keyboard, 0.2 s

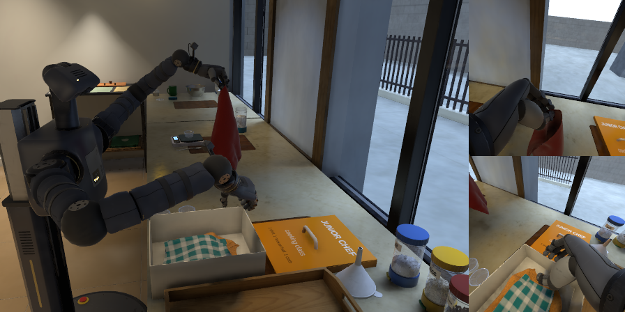R 5 500 946, -23 87 44, 89 0 46, 40, tips 15 19 124, 21 74 126, 4 75 126, -13 75 122, -28 77 109. L -30 260 1501, 54 70 -47, -76 17 -63, 0, tips 15 -33 123, 22 -46 124, 4 -45 124, -13 -47 122, -28 -48 110. Base. Camera 707, 1 35 94, 100 -1 0

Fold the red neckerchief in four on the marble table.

R> a7 s21 e2 L> d13 s21 e2 B 0 0 2.1
